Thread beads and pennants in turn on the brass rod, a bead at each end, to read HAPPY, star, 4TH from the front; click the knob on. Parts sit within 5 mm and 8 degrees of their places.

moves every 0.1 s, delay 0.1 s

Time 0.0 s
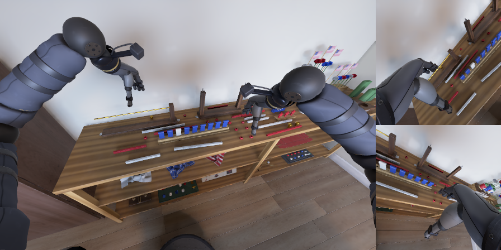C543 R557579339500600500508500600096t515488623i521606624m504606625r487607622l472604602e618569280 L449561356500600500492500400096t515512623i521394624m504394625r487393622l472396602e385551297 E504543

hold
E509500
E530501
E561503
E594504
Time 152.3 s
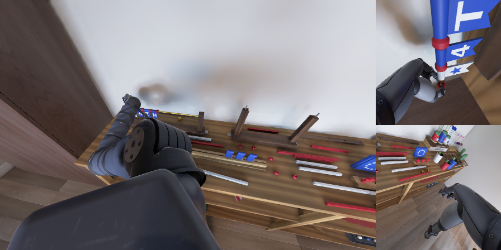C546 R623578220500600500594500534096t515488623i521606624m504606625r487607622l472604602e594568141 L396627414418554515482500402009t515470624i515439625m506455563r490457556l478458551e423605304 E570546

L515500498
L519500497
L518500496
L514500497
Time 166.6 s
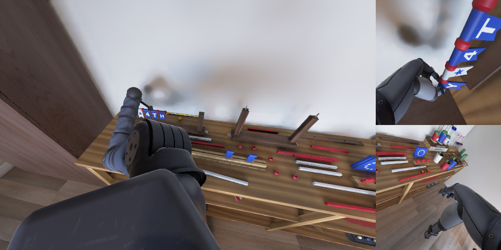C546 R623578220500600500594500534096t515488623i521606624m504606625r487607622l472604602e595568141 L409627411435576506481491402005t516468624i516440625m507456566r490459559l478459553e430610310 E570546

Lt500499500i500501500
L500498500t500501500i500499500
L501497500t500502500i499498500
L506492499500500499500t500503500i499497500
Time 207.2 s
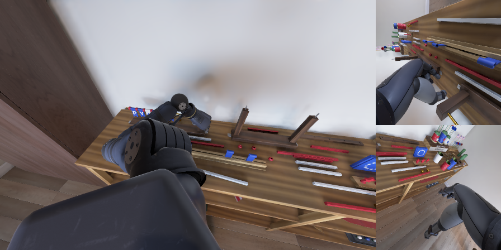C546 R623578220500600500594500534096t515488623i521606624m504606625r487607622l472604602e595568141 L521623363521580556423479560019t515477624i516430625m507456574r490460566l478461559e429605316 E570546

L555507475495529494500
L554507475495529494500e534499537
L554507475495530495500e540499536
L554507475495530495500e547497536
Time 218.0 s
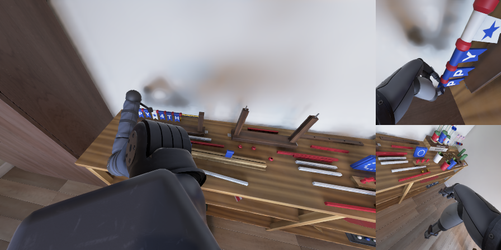C546 R623578220500600500594500534096t515488623i521606624m504606625r487607622l472604602e595568141 L409627411436576512482500402004t515466624i516440625m507456566r490458559l478460553e433614307 E570546

Lt500498500i500502500
L500498500t500501500i500499500m500500501
L501497499t500502500i500498500m500500501
L507493497500501498500t500503500i500497500
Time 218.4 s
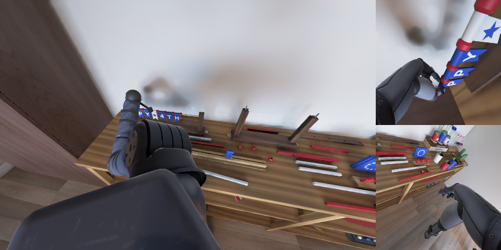C546 R623578220500600500594500534096t515488623i521606624m504606625r487607622l472604602e595568141 L410626411436576512482500402005t515467624i516439625m507456567r490458559l478460553e433614307 E570546

L515488495499501496500t500505500i499495500e503502503
L525484492498501494500t500510500i499490500m500500502r500501503l501501502
L534482490497502492500r500501505l501501504
L543481487496502491500
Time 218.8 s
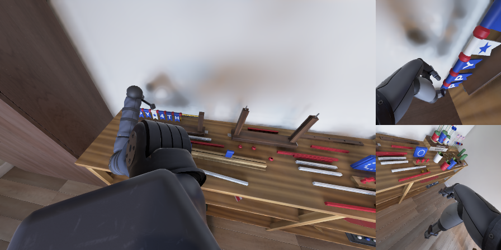C546 R623578220500600500594500534096t515488623i521606624m504606625r487607622l472604602e595568141 L418620408442581512480500402016t515474624i515431626m507456568r490459560l478460555e434615308 E570546

L551482484496502489500t500503500m499500502r500501504l500500504
L556485482495503488500m499501505r500500502l500500502
L559489481495503488500m500501504r500500502
L560492481496503488500m500501503l500500501
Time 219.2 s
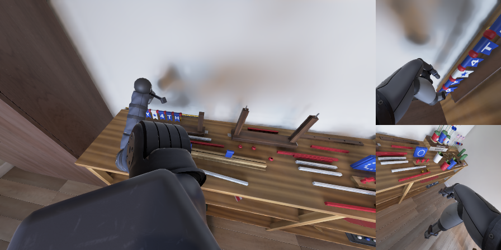C546 R623578220500600500594500534096t515488623i521606624m504606625r487607622l472604602e595568141 L445613399458591508475497403022t515479624i515427626m506457572r490460565l478461559e440617314 E570546

L560495481496504488500m500500502
L560498481497503488500
L561500480497503488500l501500500
L561502480497503489500
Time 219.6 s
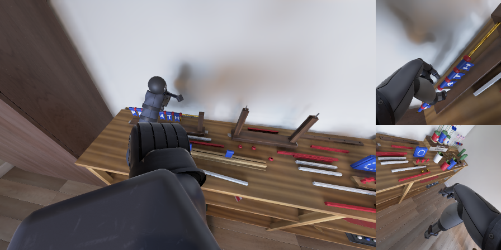C546 R623578220500600500594500534096t515488623i521606624m504606625r487607622l472604602e595568141 L472612390475597506470498405022t515479624i515427626m506457574r490459566l478461560e450621317 E570546

L560503480497503490500
L559505480498503490500
L559506479498503490500
L559507478497503491500
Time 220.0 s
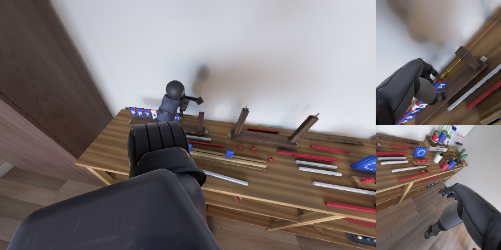C546 R623578220500600500594500534096t515488623i521606624m504606625r487607622l472604602e595568141 L499614381490599503465499406022t515479624i515427626m506457574r490459566l479461559e462626317 E570546

L559506478496502491500
L558506478496502490500
L558507478496502490500
L558508478495501490500
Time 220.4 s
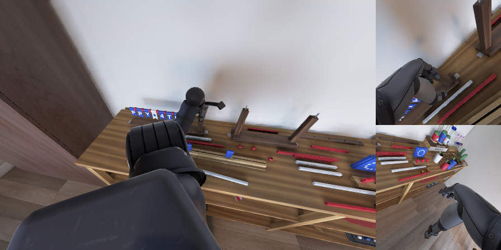C546 R623578220500600500594500534096t515488623i521606624m504606625r487607622l472604602e595568141 L526617371503600498462499408022t515479624i515427626m506457574r490459566l479461559e475629316 E570546

L558508477494501490500
L557509477495501490500
L557510477495501490500
L557512477495501490500e522503486
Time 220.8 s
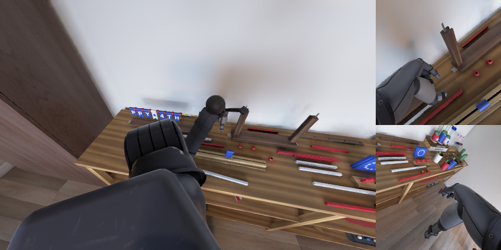C546 R623578220500600500594500534096t515488623i521606624m504606625r487607622l472604602e594568141 L552621360518598489460497408022t515479624i515427626m506457574r490459566l479461559e490632309 E570546

L556513477496500490500e513501491
L555516478496500490500e506500497
L555518478496501490500e503499502
L554521478497501490500e505499500
